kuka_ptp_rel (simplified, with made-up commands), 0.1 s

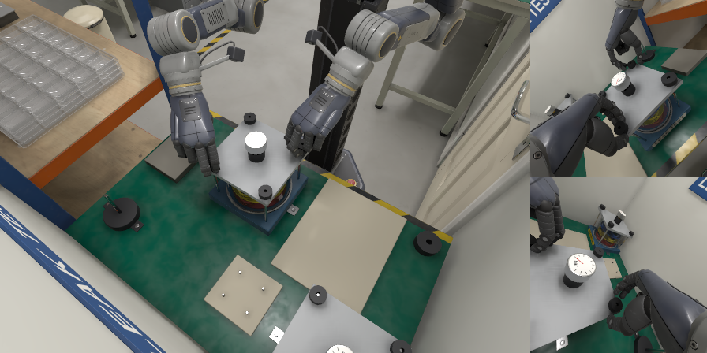R joints -19 20 5 89 20 -73 -33, 509 -14 163, 5 5 -100, 69 72 7, 39, tips 15 20 124, 24 74 126, 6 74 125, -10 40 66, -21 39 59. L joints -11 -18 -2 123 0 -65 -1, 371 125 161, 7 -2 -100, -97 24 -7, 20, tips 15 -28 124, 24 -63 125, 6 -64 125, -10 -40 64, -21 -39 58. Torso joints 718. Base. Camera 761 305 691, -44 -32 -84, -56 83 -2

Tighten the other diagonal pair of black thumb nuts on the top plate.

R: GRIP(39.4)
L: PTP_REL {A1 -0.13, A2 1.48, A3 4.38, A4 -1.04, A5 9.25, A6 -2.35, A7 -11.90}
L: GRIP(3.8)
L: SET_thumb({thumb_x 0.1, thumb_y -1.5, thumb_z -0.8})
L: SET_middle({middle_x -0.2, middle_y 1.2, middle_z -0.1})
L: SET_ring({ring_x 0.0, ring_y 0.0, ring_z -1.8})
L: SET_little({little_x 0.2, little_y -1.0, little_z -1.5})
